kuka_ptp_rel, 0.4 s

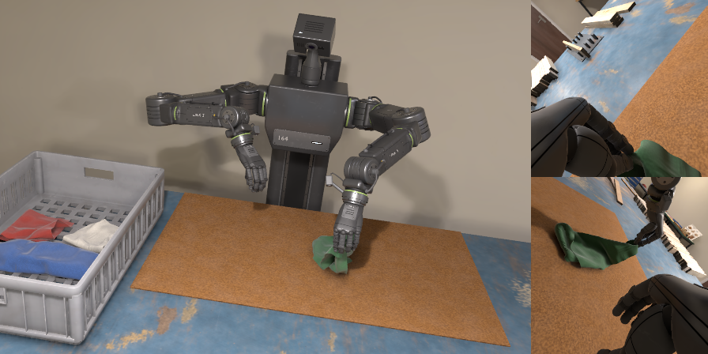R joints 83 57 -74 125 76 -64 25, 463 -112 138, 4 4 -100, 70 71 5, 38, tips 13 14 104, 18 65 105, 4 64 105, -11 65 103, -23 67 92. L joints 106 23 -119 65 97 -48 31, 687 137 107, -7 1 -100, -98 21 7, 0, tips 11 -33 104, 17 -43 106, 3 -43 106, -11 -38 103, -23 -40 92. Torso joints 619. Base. Camera 1864 26 807, -91 -7 -41, -12 99 10

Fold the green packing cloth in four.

R: PTP_REL {A1 0.03, A2 0.02, A3 0.02, A4 0.05, A5 0.02, A6 -0.03, A7 0.03}
R: GRIP(37.5)
L: PTP_REL {A1 -6.96, A2 -5.84, A3 1.49, A4 -13.95, A5 4.12, A6 0.86, A7 -8.46}
